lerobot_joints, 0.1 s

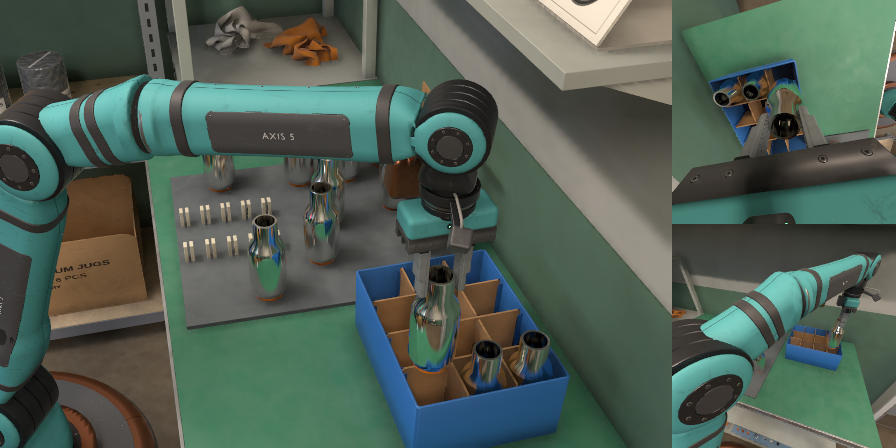R joints 30 15 68 0 96 -120, 708 -367 282, 0 1 -100, -100 -1 0, 39. Base. Camera 389 -1082 937, 20 78 -59, 97 -25 0
{"j1.pos": 29.7, "j2.pos": 15.2, "j3.pos": 68.1, "j4.pos": 0.4, "j5.pos": 96.5, "j6.pos": -120.1, "grip.pos": 36, "forward.pos": 0.0, "left.pos": 0.0, "turn_left.pos": 0.0}

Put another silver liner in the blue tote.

{"j1.pos": 30.7, "j2.pos": 16.2, "j3.pos": 67.5, "j4.pos": 0.1, "j5.pos": 96.1, "j6.pos": -121.2, "grip.pos": 28, "forward.pos": -0.1, "left.pos": 0.0, "turn_left.pos": 0.0}
